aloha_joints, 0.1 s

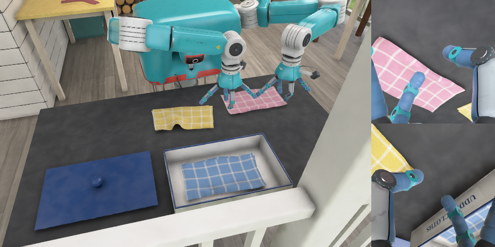R joints 116 24 -88 87 110 -78 92, 423 37 117, 6 0 -100, 99 -15 6, 34, tips 0 -24 123, 96 0 109, 0 24 123, -96 0 109. L joints 92 69 -73 113 -81 87 55, 445 243 118, 7 -1 -100, 99 -15 7, 34, tips 0 24 123, 94 0 111, 0 -23 123, -96 0 109. Torso joints 328. Base. Camera 1101 -300 719, -70 19 -69, 28 96 -3
[1.608, 1.210, -1.273, 1.978, -1.409, 1.520, 0.963, 0.27, 0.000, 0.024, 0.123, 0.094, 0.000, 0.111, 0.000, -0.023, 0.123, -0.096, 0.000, 0.109, 2.019, 0.417, -1.544, 1.527, 1.911, -1.354, 1.613, 0.27, 0.000, -0.024, 0.123, 0.096, 0.000, 0.109, 0.000, 0.024, 0.123, -0.096, 0.000, 0.109, 0.328, 0.000, 0.000, 0.000]

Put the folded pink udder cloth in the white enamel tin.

[1.569, 1.354, -1.259, 2.076, -1.360, 1.523, 0.912, 0.27, 0.000, 0.025, 0.122, 0.097, 0.000, 0.108, 0.000, -0.023, 0.123, -0.097, 0.000, 0.108, 2.050, 0.308, -1.529, 1.467, 1.965, -1.355, 1.658, 0.27, 0.000, -0.023, 0.123, 0.097, 0.000, 0.109, 0.000, 0.023, 0.123, -0.096, 0.000, 0.108, 0.328, 0.000, 0.000, 0.000]
